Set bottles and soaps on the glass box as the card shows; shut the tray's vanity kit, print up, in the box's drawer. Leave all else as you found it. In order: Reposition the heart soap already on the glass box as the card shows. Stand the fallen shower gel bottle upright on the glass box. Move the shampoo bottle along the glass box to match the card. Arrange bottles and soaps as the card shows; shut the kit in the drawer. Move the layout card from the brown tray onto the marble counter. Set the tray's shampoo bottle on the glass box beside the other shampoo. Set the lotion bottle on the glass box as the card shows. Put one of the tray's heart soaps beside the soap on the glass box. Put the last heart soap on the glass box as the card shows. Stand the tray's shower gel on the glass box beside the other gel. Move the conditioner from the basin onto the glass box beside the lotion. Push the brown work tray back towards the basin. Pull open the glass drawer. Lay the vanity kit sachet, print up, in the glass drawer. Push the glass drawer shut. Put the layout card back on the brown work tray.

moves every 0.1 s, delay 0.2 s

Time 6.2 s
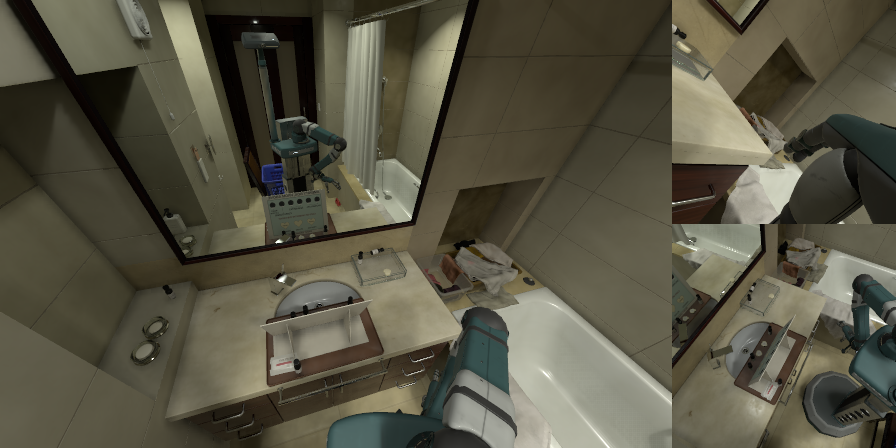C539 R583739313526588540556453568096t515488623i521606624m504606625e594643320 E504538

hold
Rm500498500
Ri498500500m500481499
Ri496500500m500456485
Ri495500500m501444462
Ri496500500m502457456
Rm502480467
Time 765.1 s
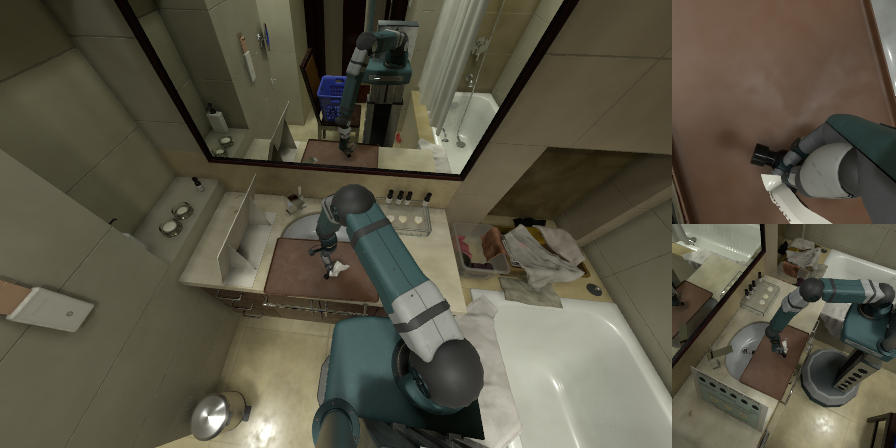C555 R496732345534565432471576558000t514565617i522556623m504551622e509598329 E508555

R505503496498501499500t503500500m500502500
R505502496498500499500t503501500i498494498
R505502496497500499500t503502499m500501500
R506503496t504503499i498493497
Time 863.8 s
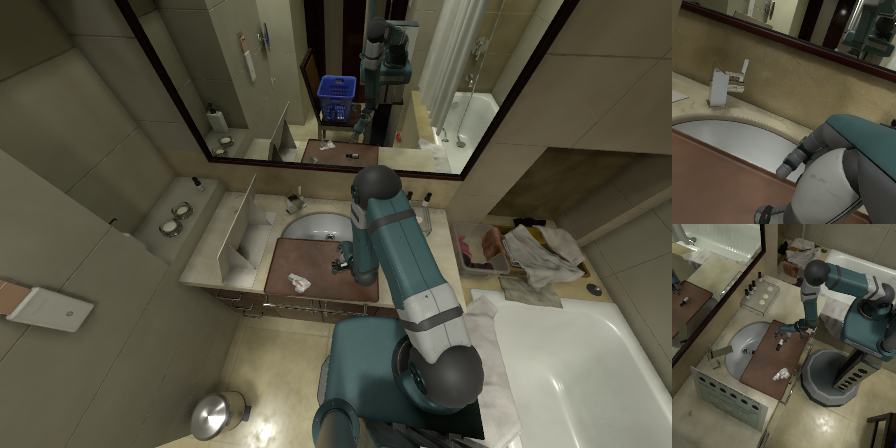C555 R501713357459589520511483598021t515521624i516571625m506543574e520585329 E508555

R499510500
R498521501
R497533501500499500500
R496539501
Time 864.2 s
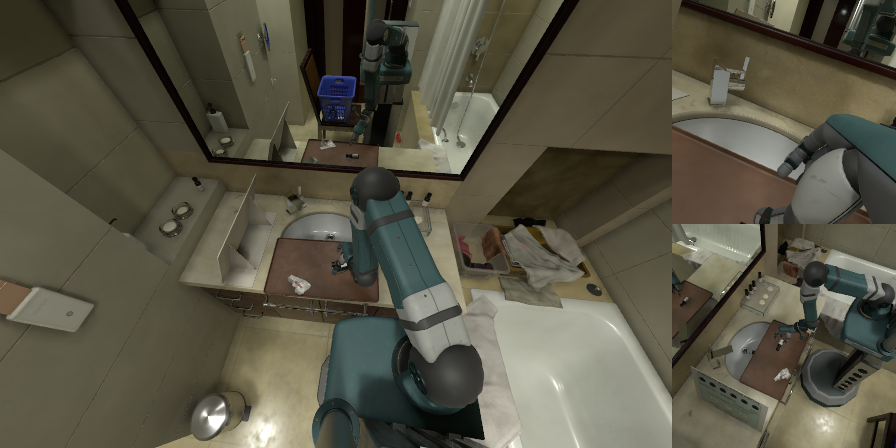C555 R501717357459589520511483598022t515520624i515572625m506543575e519589330 E508555

R497537501500499499500
R497530501500499499500
R496522502500499500500
R495516502500499500500t500505500i500496500
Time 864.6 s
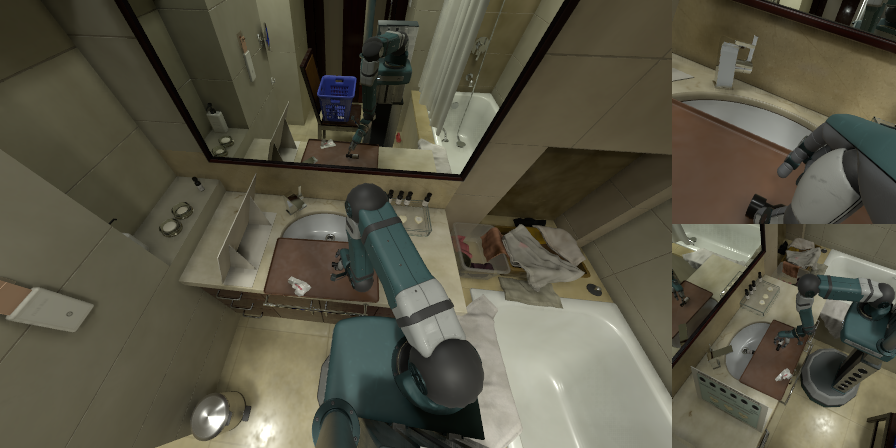C555 R499732357459589519509483598022t515520624i515572625m506543575e517604333 E508555

R494513503
R495511502500499500500t500505500i500496500
R497506501t500504500i500495500
Rt500504500
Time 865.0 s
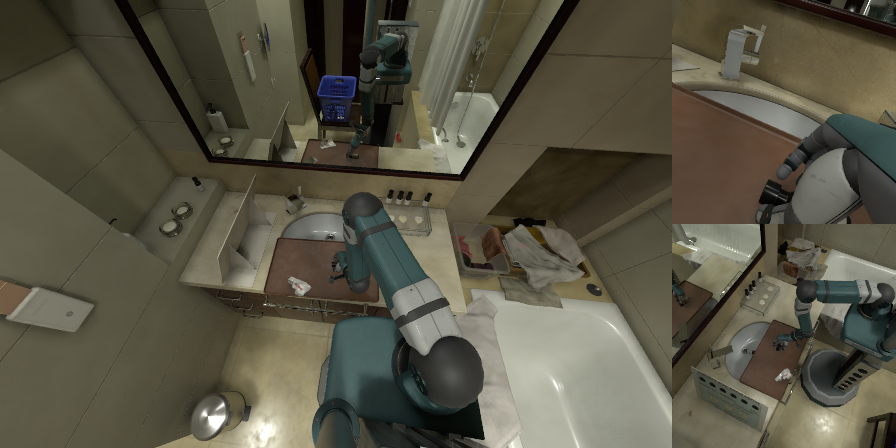C555 R497738359459589518507483598016t515525624i515569625m506543574e515610333 E508555

Ri500495500
R501500500t500504500i500495500
Rt500504500i500495500
Rt500501500i500499500m500500499
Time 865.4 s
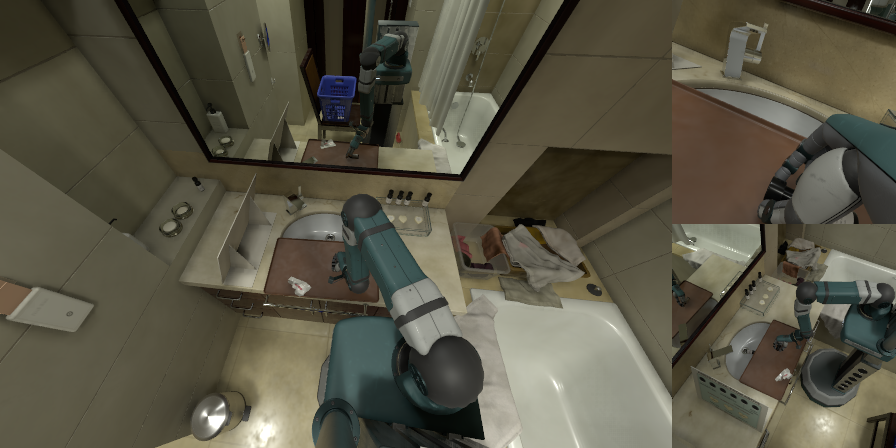C555 R497739359458589518507483598011t515528624i515565626m506543575e515611333 E508555

R500499500i500499499m500500498
R501493500499501500500
R503485500498502500500m500500498
R505475500496503500500
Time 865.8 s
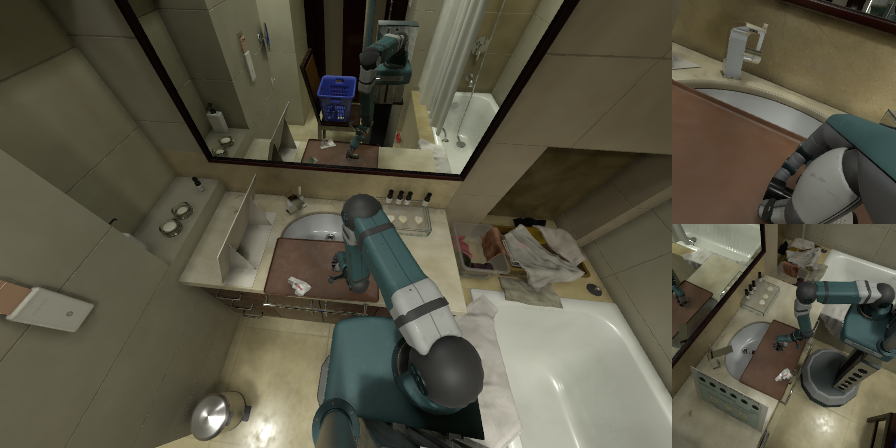C555 R497737358459589518508484598011t515528625i515564625m506543573e515610333 E508555

R507466500494504501500
R507462500493505501500
R506461502492505501500
R512466510492507501500t500502499
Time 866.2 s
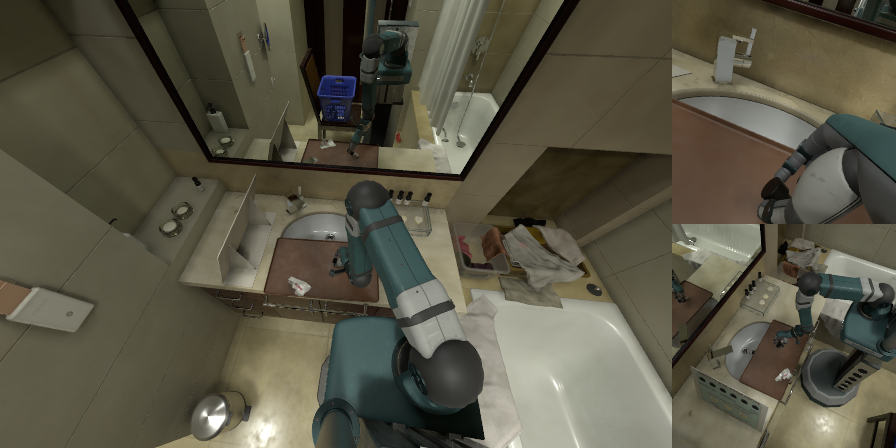C555 R500723358458590512514493599011t515528625i515564625m506543572e518594331 E508555

R520473519494508501500
R527482529497510500500
R533488536499510500500i500498500
R536491539500510500500
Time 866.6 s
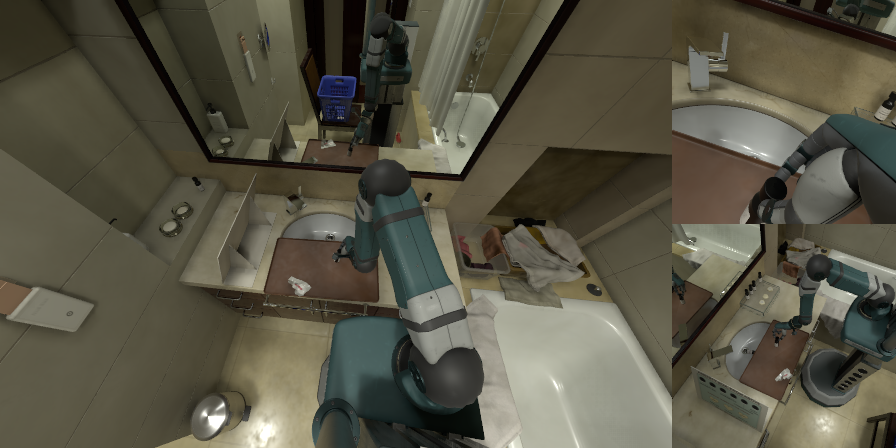C555 R507713366458590511525500597010t515528624i515564625m506543572e526579328 E508555

R537492539500510500500
R537492538500509500500
R537491538500508499500
R537491538500508499500
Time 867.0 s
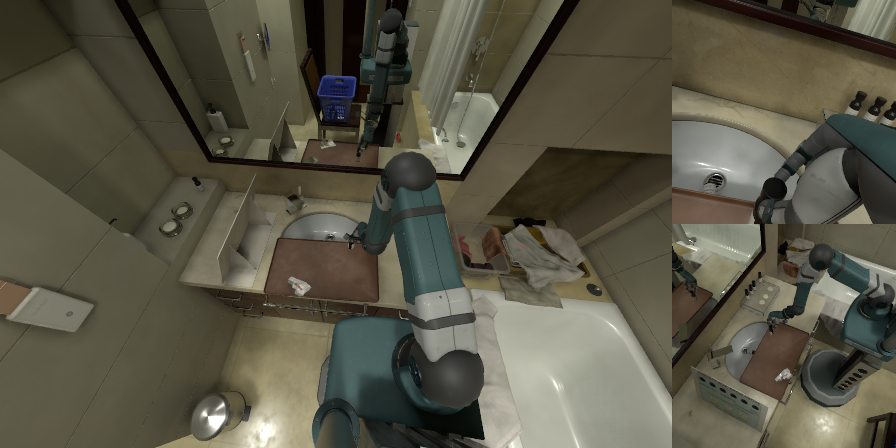C555 R522710382460590516538500592010t515528624i515564626m506543572e536577329 E508555

R537492539500508500500
R537492538500508500500
R538491538501507500500
R538491538501507500500
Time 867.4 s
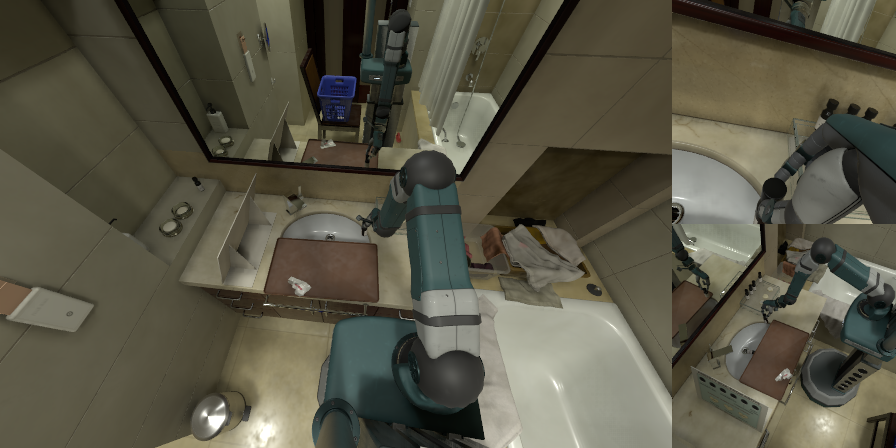C555 R536706399462590520549501587010t515528624i515564626m506543572e545577330 E508555

R537491539500506500500
R537492538500506499500
R536493537501505499500
R533498534501505500500
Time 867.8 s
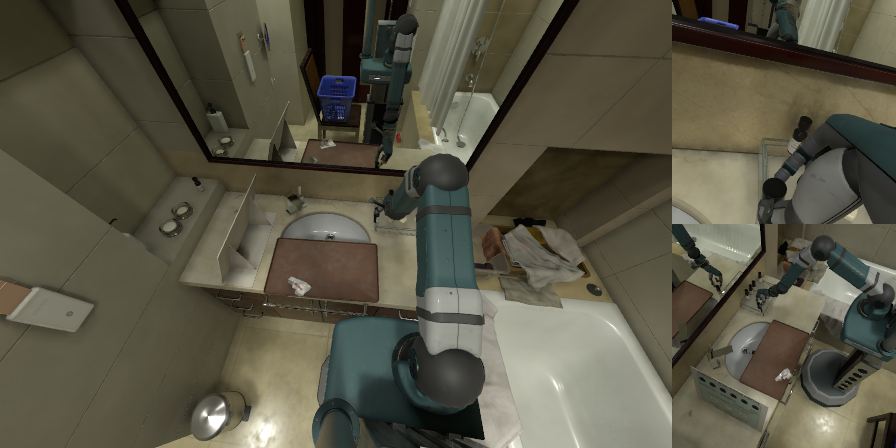C555 R551703415465591523556501583010t515528624i515564626m506543572e553581332 E508555

R528505528500504500500
R518512517
R510516508501501500500
R504511502
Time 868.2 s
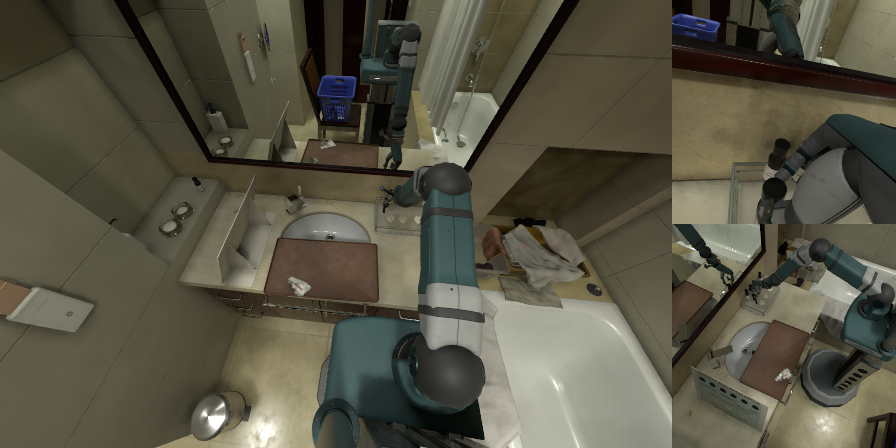C555 R562704427466591525561501579010t515528624i515564626m506543572e557589334 E508555

R501504500
R500500499500500500500
R500500499
hold
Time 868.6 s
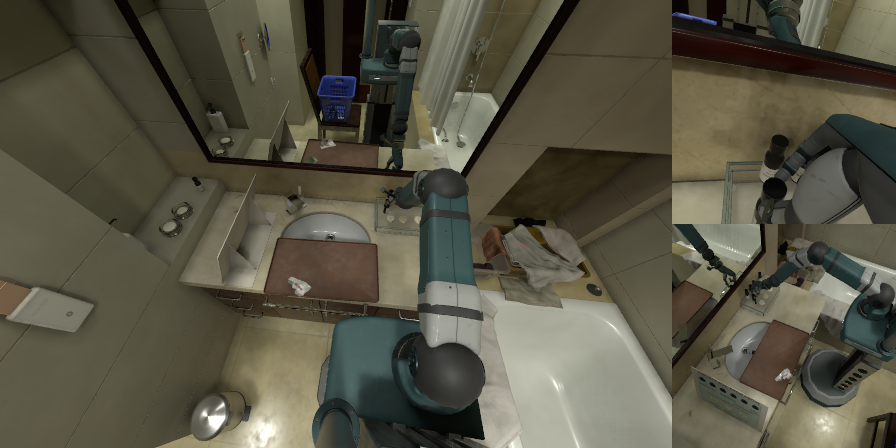C555 R563707428466590526561500579010t515528624i515564626m506543572e558592335 E508555

hold
R501500500499498498500
R501499501498496497500
R501499502497495496500
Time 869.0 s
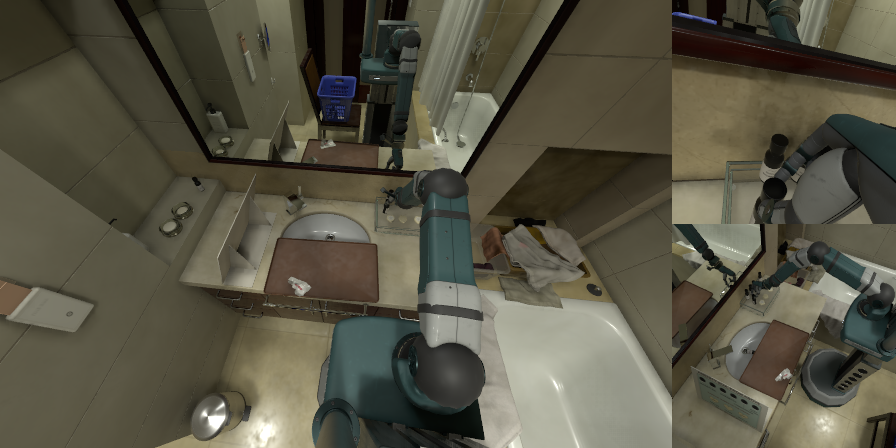C555 R563707428467591525560500580010t515528624i515564626m506543572e558592335 E508555

R501500502497494495500
R500503501497496496500
R497505499499498499500
R497504498500499500500
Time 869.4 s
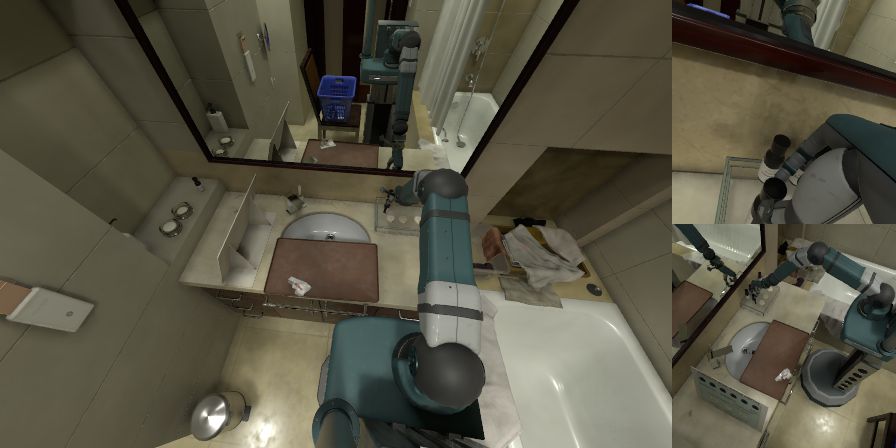C555 R564708428471594519555500584010t515528624i515564626m506543572e558593335 E508555

hold
hold
R500501500
hold
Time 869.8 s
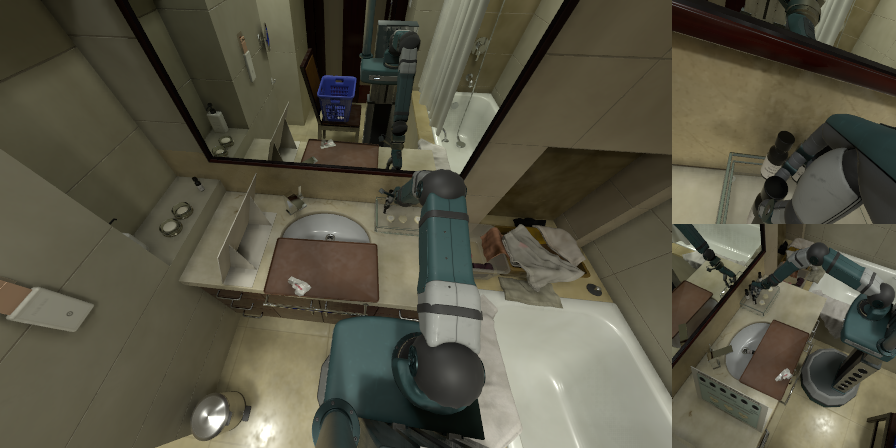C555 R563709428471594519554500584010t515528624i515564626m506543572e558593335 E508555

R500501500501502502500
R500501499503505504500
R501502498505508507500
R501503498508512510500
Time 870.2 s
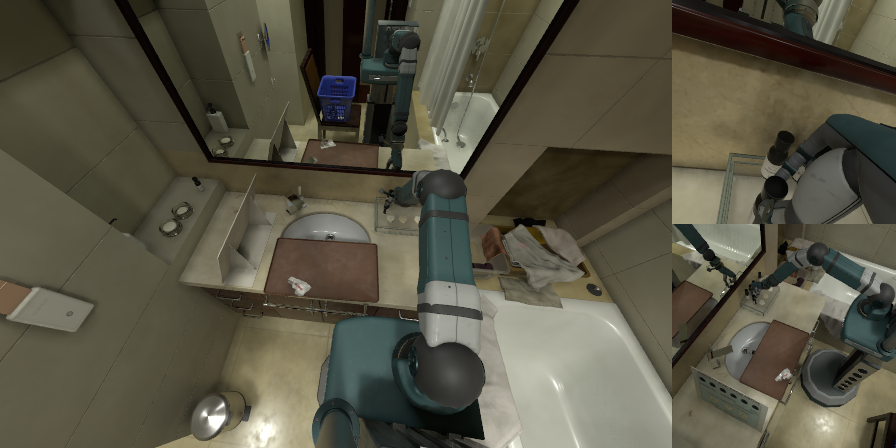C555 R563709428469593521557500582010t515528624i515564626m506543572e558593335 E508555

R501504498510513512500
R501504497511513512500
R501503497510511510500
R501502498508508508500t500501500
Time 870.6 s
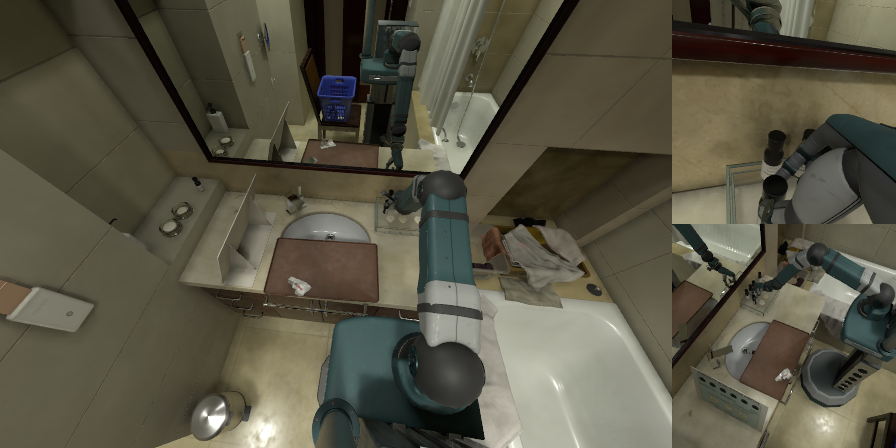C555 R563710427460582542572500569010t515528624i515564626m506543572e558595336 E508555

Ri500499500
R501501500502502502500t500499500i500501500
Rt500497500i500503500
R500501500500500500500t500495500i500505500
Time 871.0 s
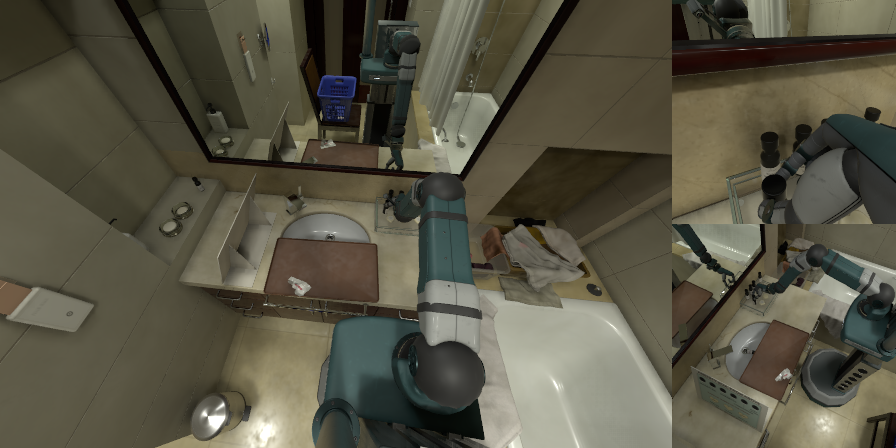C555 R563710427458577549576500565011t515528624i515564626m506543572e559596336 E508555

Rt500491500i500510500m500500501
Rt500494500m500500502
Rt500496500
hold
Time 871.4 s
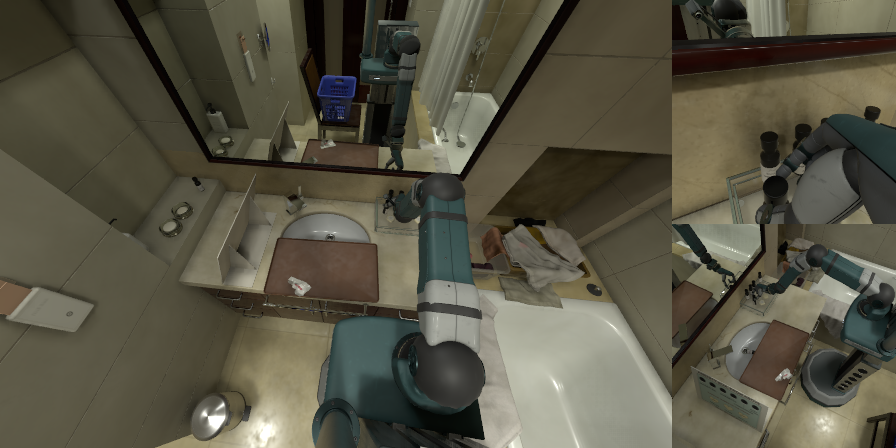C555 R563710427458577549576500565023t515520624i515574626m506543573e559596336 E508555

hold
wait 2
R500499500498498497500
R500498501495495495500
R500497502491491491500
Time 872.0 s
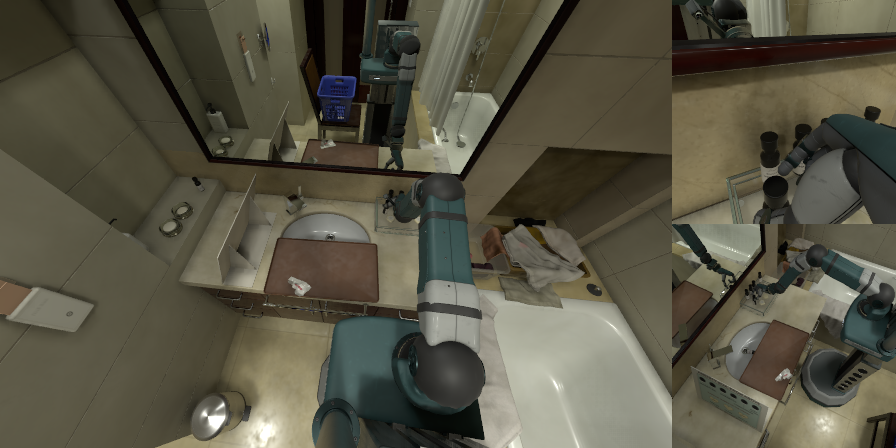C555 R563710427458578547575500566024t515519624i515575626m506543574e559596336 E508555

R499497503489488488500
R498498503488485486500
R498498503488483485500
R498497503489481485500
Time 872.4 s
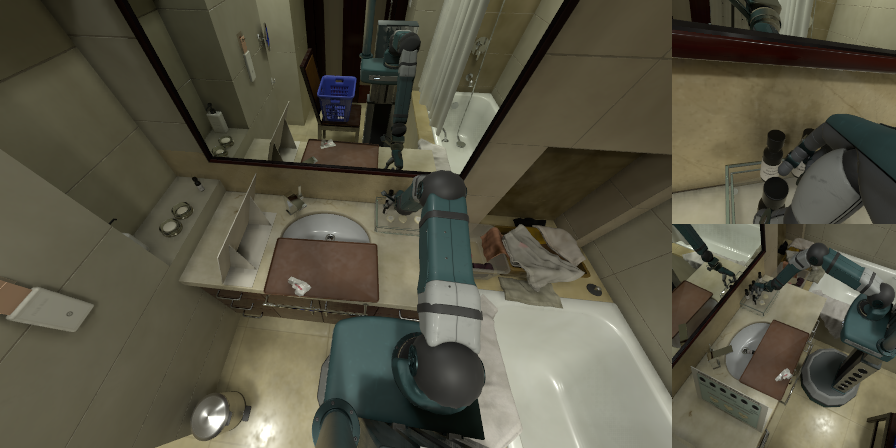C555 R563710427466589529563499578025t515519624i515575626m506543574e558594335 E508555

R498498503491480485500
R498498502493480485500
R498499501494479485500
R497499501495478484500
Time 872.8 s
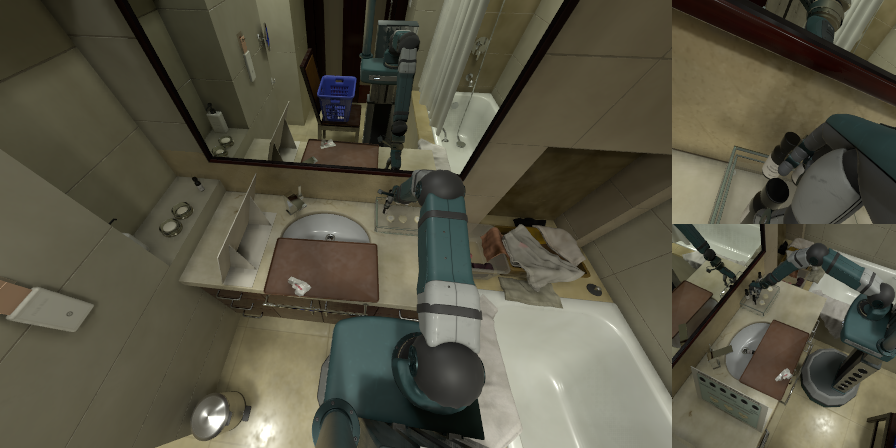C555 R563709428484599506534499594025t515519624i515575626m506543574e557594336 E508555

R497499501497478484500
R497499500498479485500
R497499500499479485500
R496500500500478484500
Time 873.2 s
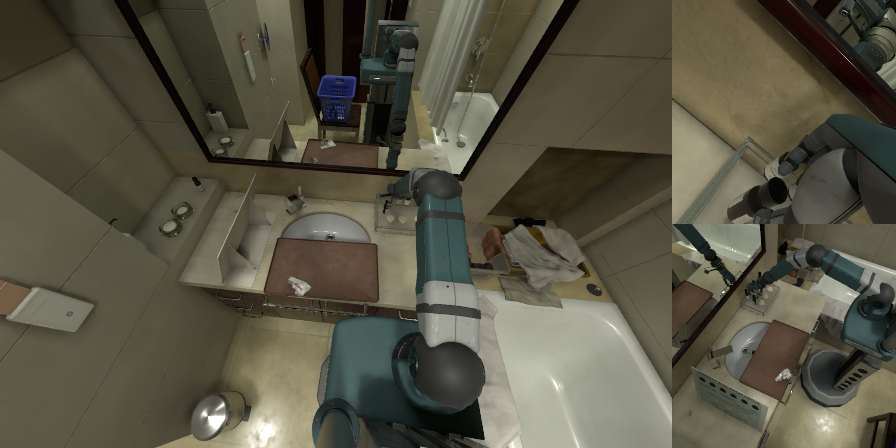C555 R563709428504600500507499600025t515519624i515575626m506543574e556594336 E508555

R496500499502478484500
R497500498503479484500
R498500497504480484500
R498500498506481483500
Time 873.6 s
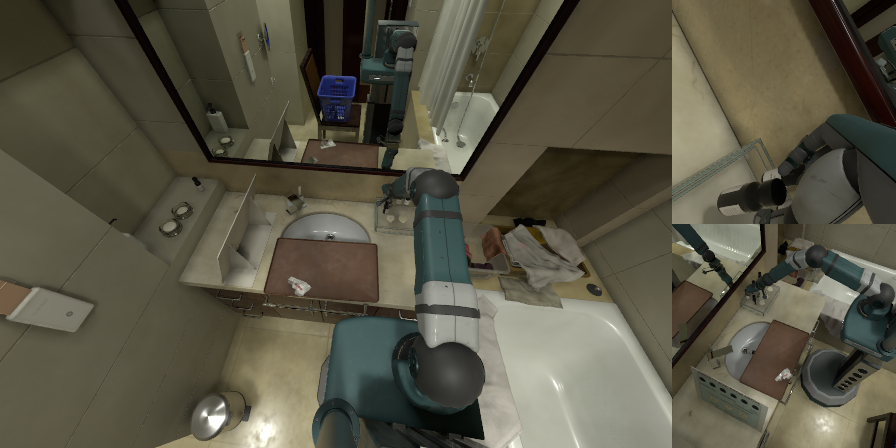C555 R562709427526596507475500597025t515519624i515575626m506543574e554594336 E508555

R497501497508481483500
R497501497509483484500
R498501497508486485500t500505500i500494500
R500501497507490488500
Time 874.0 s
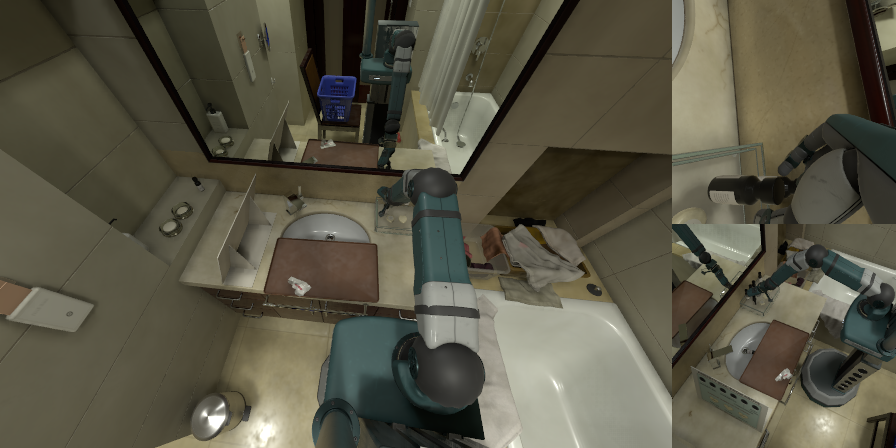C555 R562708427546584529448499585024t515519624i515575626m506543574e552592336 E508555

R500501498505493492500i500494500
R500501499503497496500t500504500i500494499
Ri500494500
R500500500500500500500t500503500i500495500
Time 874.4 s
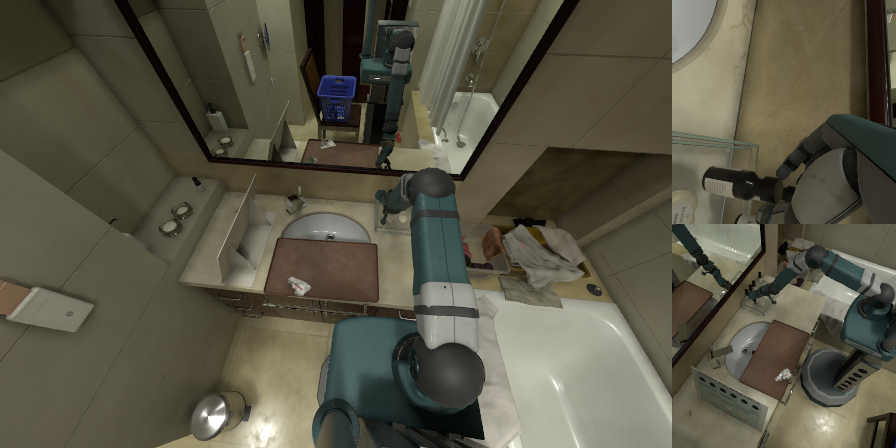C555 R562708427551577538440500580016t515524624i515568626m506543574e551593336 E508555

Rt500503500i500496500
Rt500504500i500494500
Rt500504500
Rt500501500i500498499
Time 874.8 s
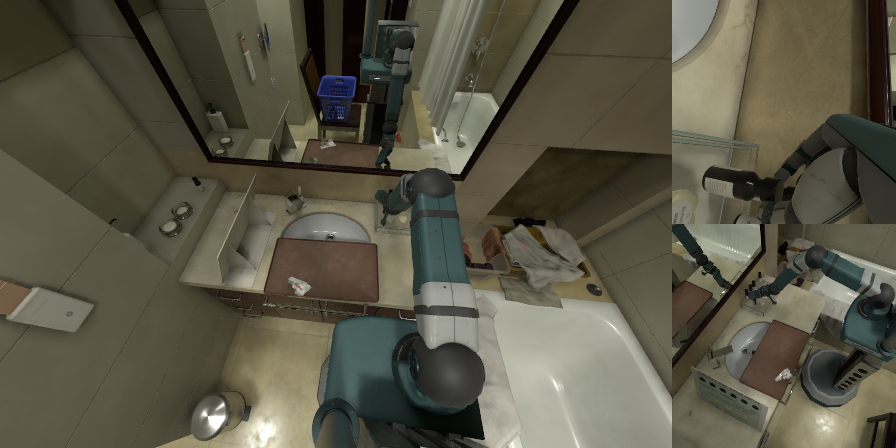C555 R562708427551577538440500580011t515527624i515563626m506543574e551593336 E508555

R501500500498502503500m500500499
R501500501496505506500
R502500502493509511500m500500498
R502499503491513514500
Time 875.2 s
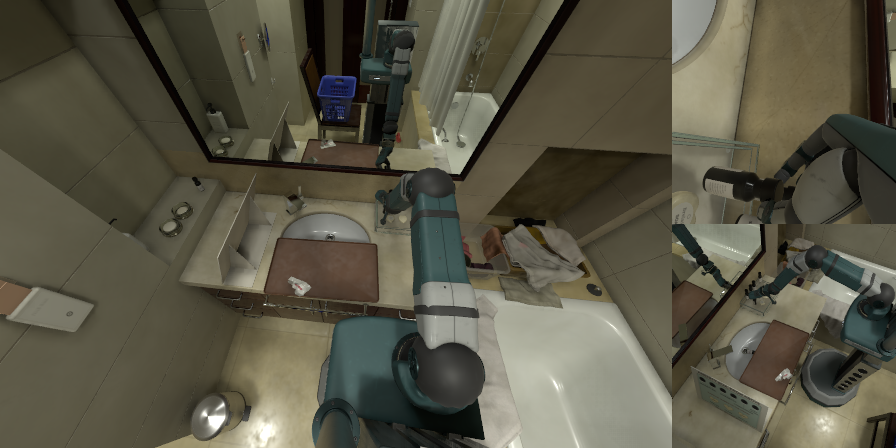C555 R562709427549580535443500582011t515527625i515563625m506544573e552593336 E508555

R502499503491516516500
R502499503492519517500
R503500502494520518500
R503500502495521517500
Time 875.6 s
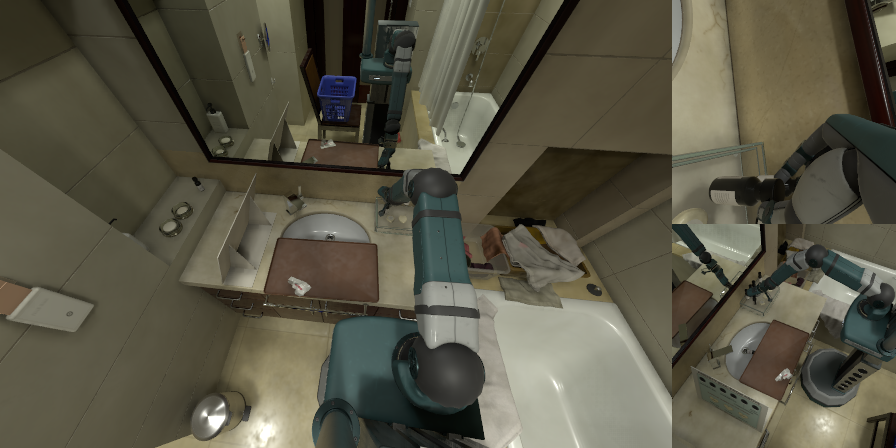C555 R562709427535593514463500593011t515527625i515563625m506544572e553593336 E508555

R503500502496521517500
R503500501498521516500
R503500500500522516500
R503500500501522516500
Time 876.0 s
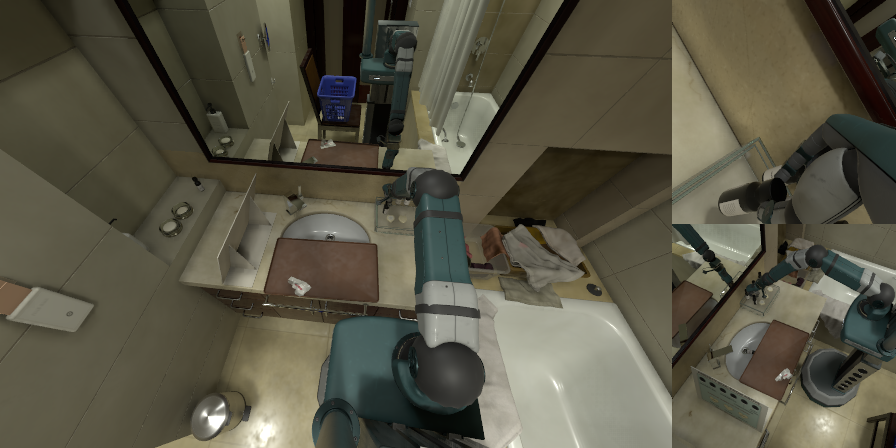C555 R563709428513599501493500600011t515527625i515563625m506544572e555594336 E508555

R503501499502522516500
R504501499503522516500
R504501499504522516500
R503501498506521516500
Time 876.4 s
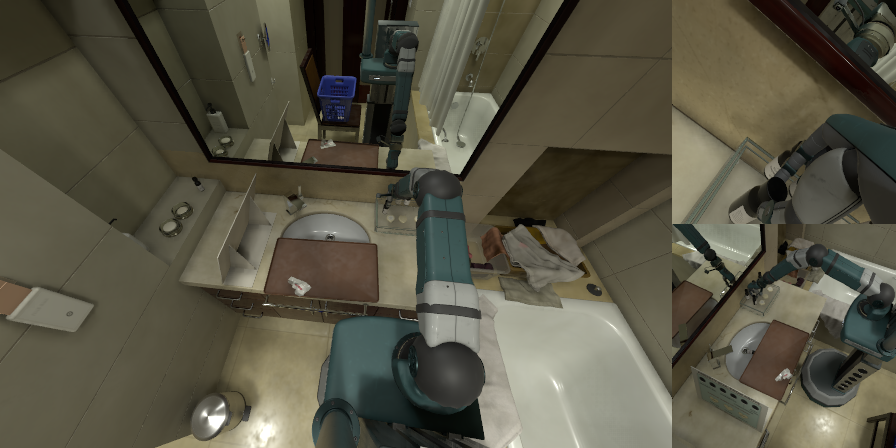C555 R563709427490599503526499597011t515527625i515563625m506544572e557594336 E508555

R503501497507521515500
R503502497509520516500
R502502497511520516500
R502502497512518516500
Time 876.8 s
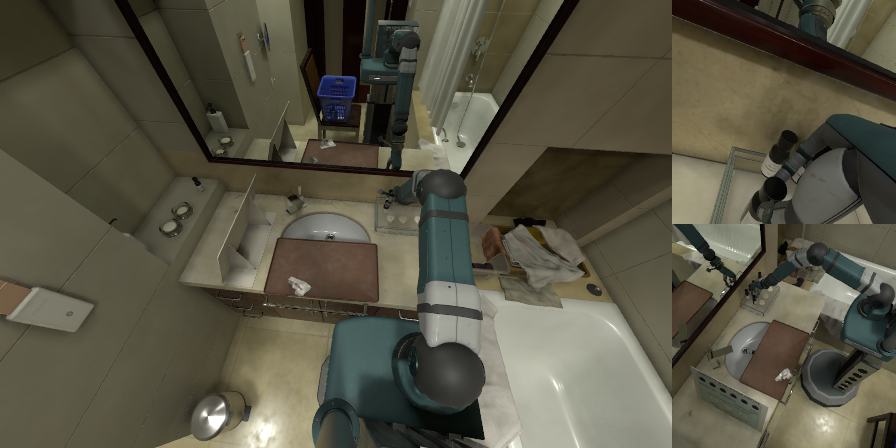C555 R563709427471594519555500584011t515527625i515563625m506544572e558593335 E508555

R502503497513516515500
R502503497513514513500
R501502497511510510500
R501502498508507507500i500499500
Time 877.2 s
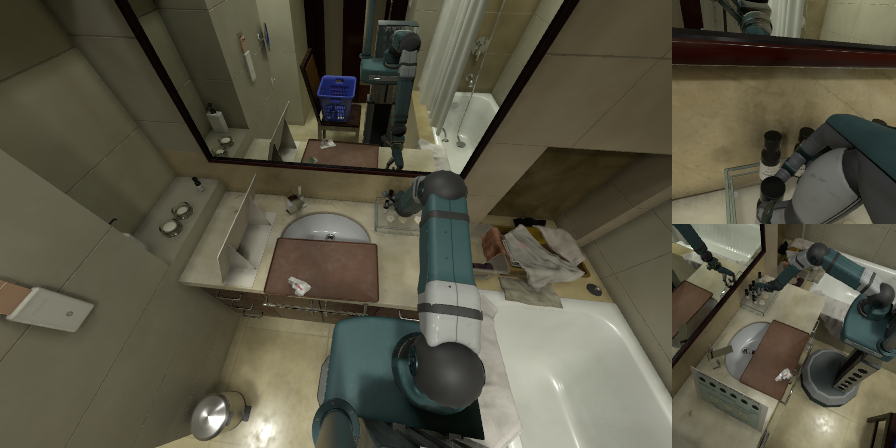C555 R564709427459580544573500568011t515527625i515563625m506544572e559595336 E508555

Rt500501500i500499500
R500501500501501501500t500499500i500501500
Rt500496500i500503500
R500500500t500494500i500506500
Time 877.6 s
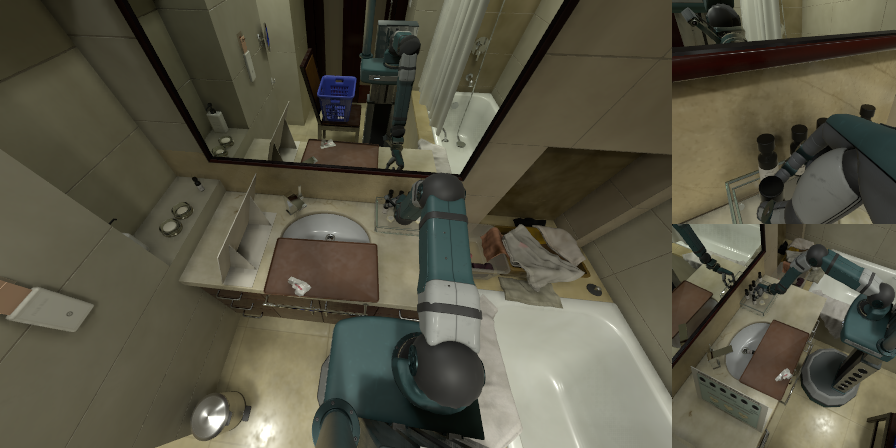C555 R564710427457574552577500563012t515526625i515563625m506544572e559597336 E508555

Rt500492500i500511500m500500501
Rt500495500m500500502
hold
hold
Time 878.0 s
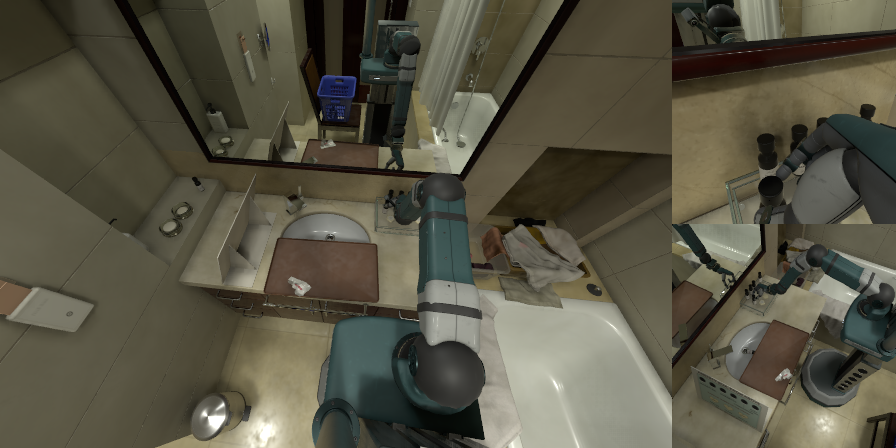C555 R564710427457574552577500563023t515519625i515572625m506543573e559597336 E508555

hold
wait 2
R500499500498498498500
R499499501495496495500
R499498503491492492500
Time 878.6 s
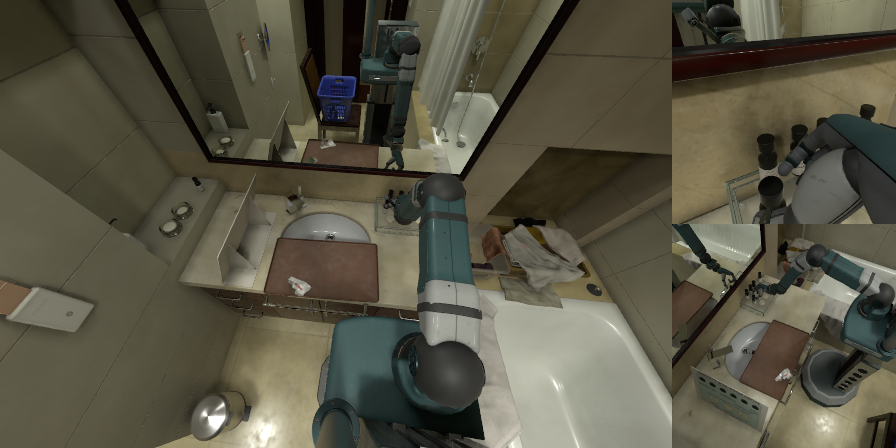C555 R564710426458575551577500564025t515519625i515574625m506543574e559596336 E508555

R499498503489489489500
R499497503488486487500
R498497503487484486500
R498497504488482485500
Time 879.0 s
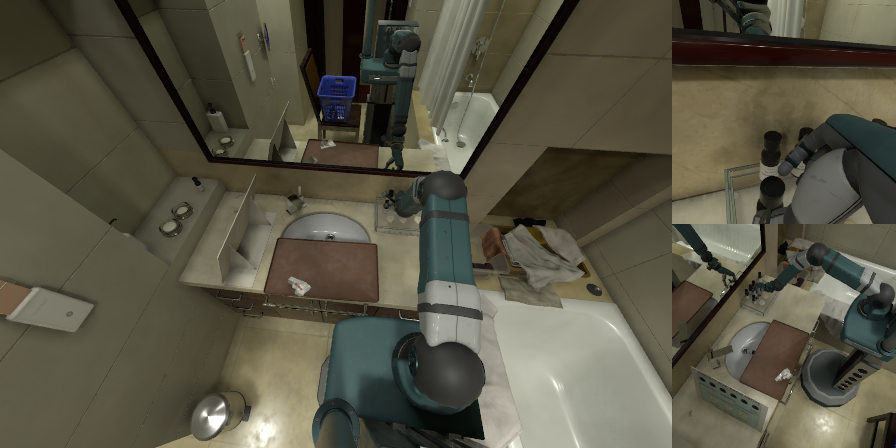C555 R563709427465589530564499577025t515519625i515574625m506543574e558594335 E508555

R498498503490481485500
R498499503492481485500
R497498503493480486500
R497499502495480486500
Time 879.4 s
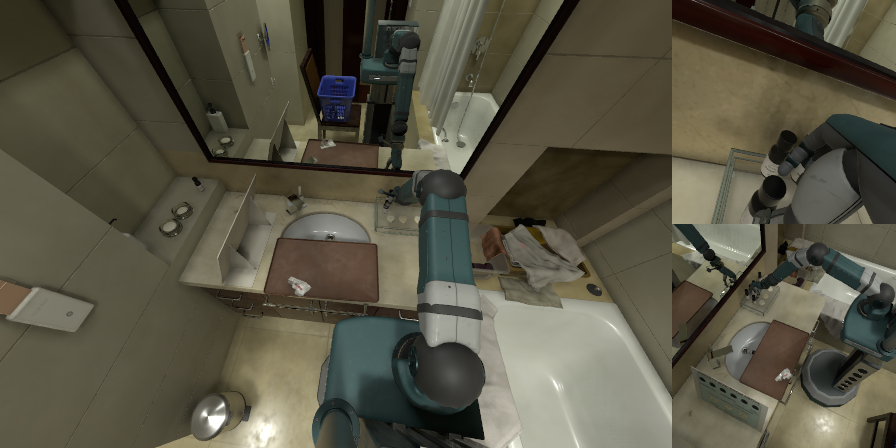C555 R563709428478597511543499590025t515519625i515574625m506543574e557594335 E508555

R497499501496480485500
R497500500497479485500
R497500500498479485500
R497500500499479485500
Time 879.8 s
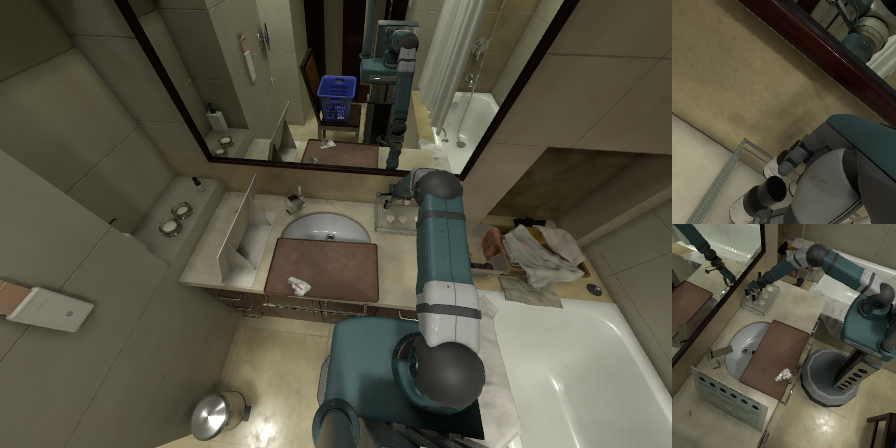C555 R563709428498600501514499599025t515519625i515574625m506543574e556594336 E508555

R497499500500480485500
R496499500502480485500
R496500499503480485500
R497501498504480484500
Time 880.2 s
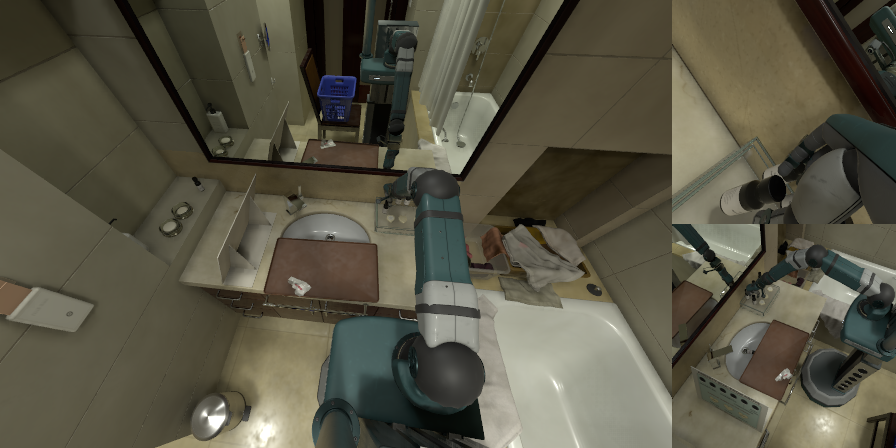C555 R562708428520598504484499599025t515519625i515574625m506543574e554594336 E508555

R498501498505481484500
R498501498507482483500
R497500498508483483500
R497501497509485484500
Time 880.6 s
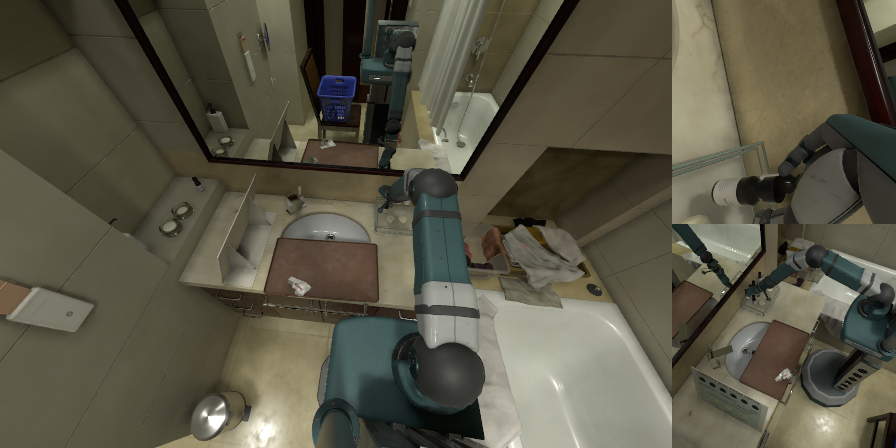C555 R562709428539590520457499590025t515519625i515574625m506543574e553593336 E508555

R498501497509487486500t501507500i500496500
R499501498507491489500
R500501499505494492500t500507500i500496500
R500501499503497496500t500506500i500496500
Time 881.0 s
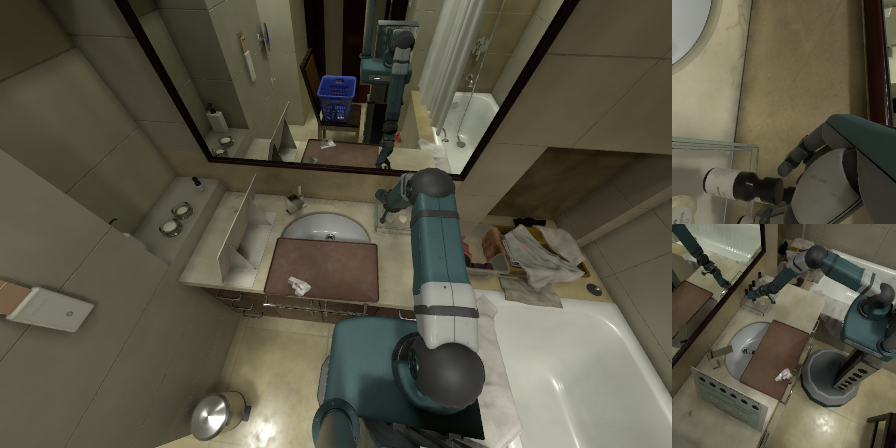C555 R562708427551577538440500580019t515523625i515572625m506543574e551593336 E508555

Rt500505500i500496500
Rt500505500i500496500
R501500500500500500500t500505500i500496500
Rt500505500i500496500
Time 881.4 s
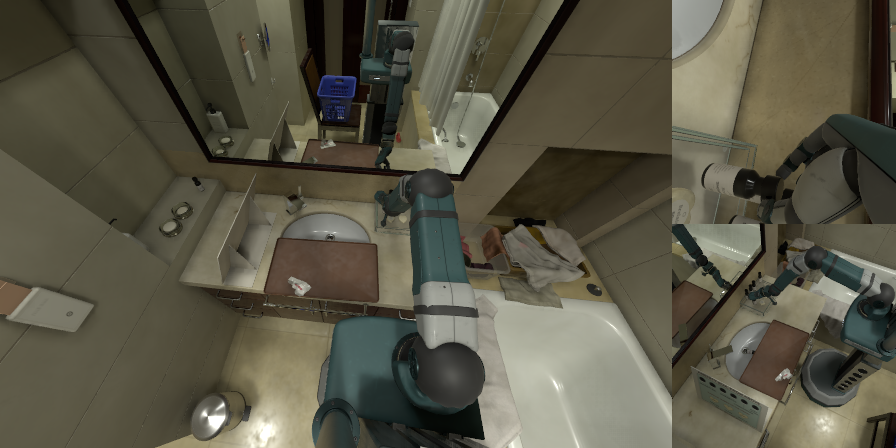C555 R562708427553574542438500578011t515529625i516568625m506543574e551593336 E508555

Rt500501500i499500500
Rt500501499i500499500m500500499
R500500501498502503500
R500499502496505506500t500503499i500496499m500500498
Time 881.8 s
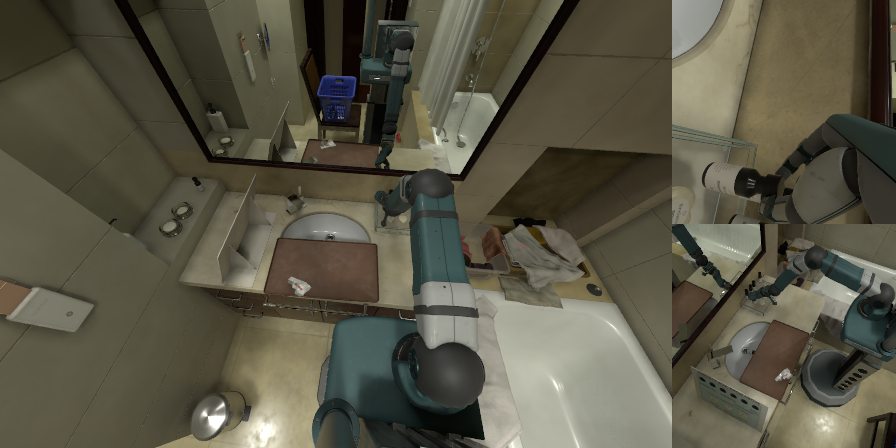C555 R562709427553574542438500578009t515531625i515567626m507544574e551593336 E508555

R501499502493509510500
R502499502491512514500
R502499503490515516500i500498500
R502499503491517517500
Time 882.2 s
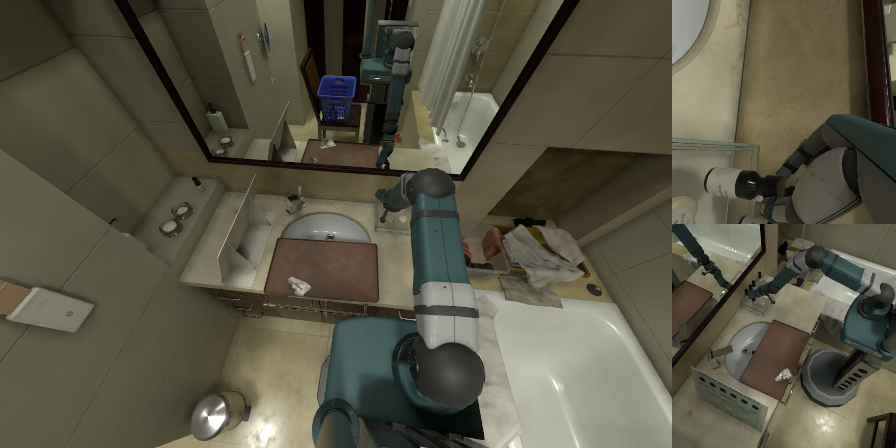C555 R562709428546584529448499585009t515531624i515566625m507544572e552593336 E508555

R503499502493519518500
R503500502494520517500
R503500502495520517500
R503500502497521517500
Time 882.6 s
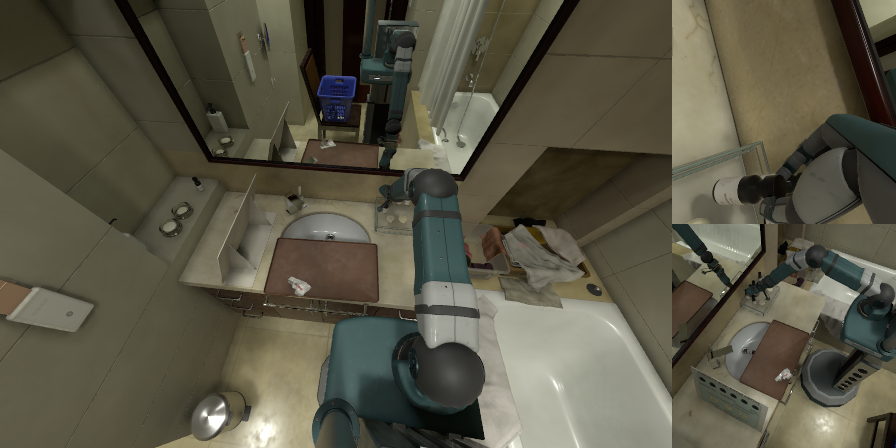C555 R562709428528596509473499596009t515531624i515566626m507544572e554594336 E508555

R503501501498522516500
R504501500500521516500
R504501499501522515500
R503501499502522515500
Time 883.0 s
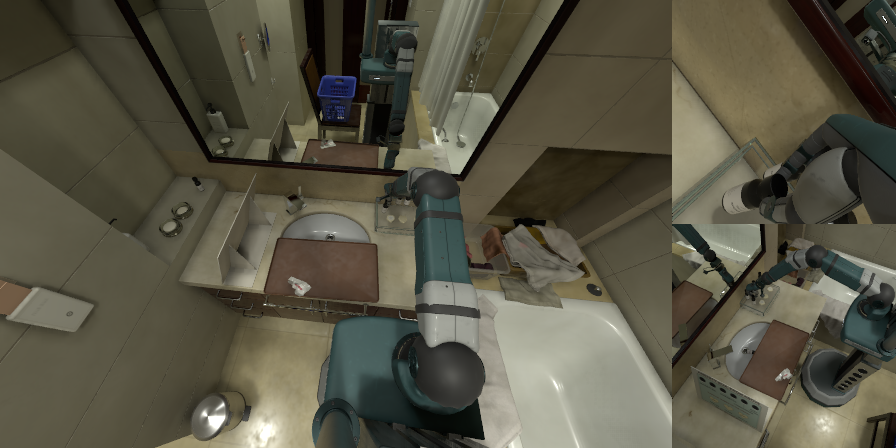C555 R563709428505600500504500600009t515531624i515566626m507544572e555595336 E508555

R503501499503522515500
R503501499505521515500
R503502498506521515500
R503502497508521516500
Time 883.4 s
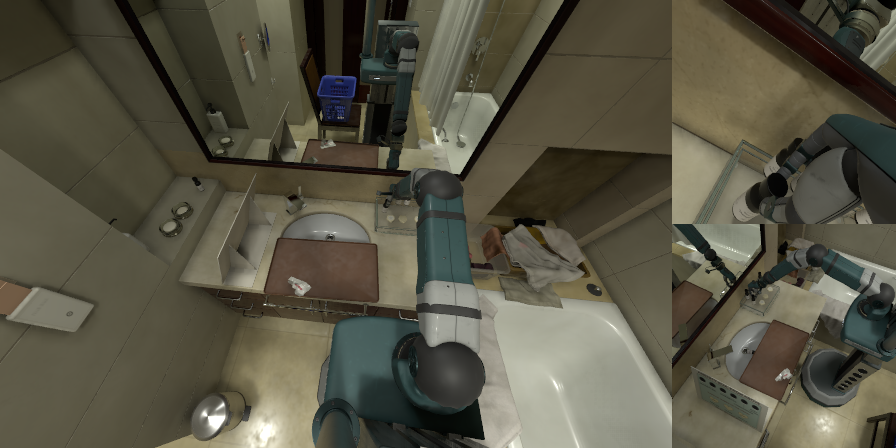C555 R563709428484598507535500594009t515531624i515566626m507544572e557594336 E508555

R503502497509519515500
R502502498509517514500
R501501498508513511500
R501500498506509508500
